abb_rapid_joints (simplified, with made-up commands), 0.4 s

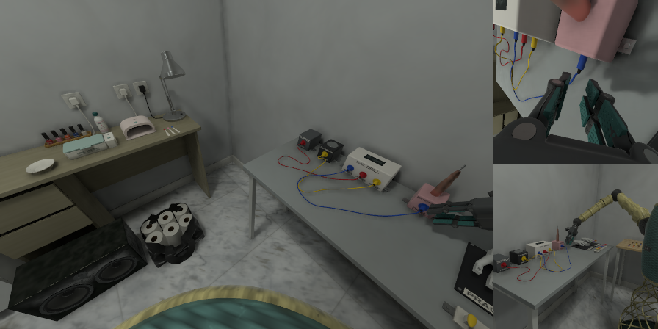R joints 160 57 -10 108 -14 -33 6, 669 -490 82, 35 52 -78, -42 -67 -62, 28. Torso joints 546. Base. Camera 131 24 604, 72 25 -65, 32 -95 0
MoveAbsJ [159.8,56.7,-9.6,108.2,-13.9,-33.3,6.4], v10, fine, tool0;
g_MoveTo 27.5;
Set_torso [546.4];
Set_base [0.0,0.0,0.0];

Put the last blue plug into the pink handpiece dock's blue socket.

MoveAbsJ [169.4,48.6,-21.9,113.4,-0.5,-35.4,-4.8], v200, fine, tool0;
g_MoveTo 55.5;
